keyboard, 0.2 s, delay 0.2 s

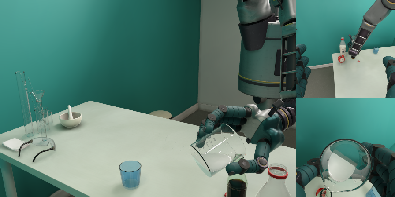R 187 387 717, -84 10 -54, -51 -51 69, 95, tips 0 -63 232, 37 50 234, 0 61 234, -37 52 234. L 793 155 1114, -72 16 -68, -68 2 73, 202, tips 0 120 232, 37 -117 234, 0 -117 234, -37 -117 234. Camera 1484, -1 31 95, 100 2 0

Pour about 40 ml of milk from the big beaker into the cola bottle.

R> x15
